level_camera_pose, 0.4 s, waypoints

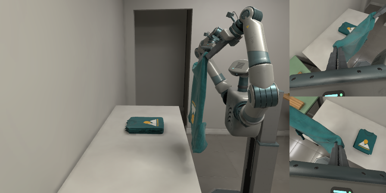R 379 183 1484, -53 83 -14, -26 0 97, 2. L 334 89 1097, -47 67 57, 77 0 63, 4. Base. Camera 819, 0 27 96, 100 1 0
R595546621447583486474500597002 L583522524453567557577500563004 B500500500

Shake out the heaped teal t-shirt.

R604555620458590490476500597001 L593531523462574556583500556000
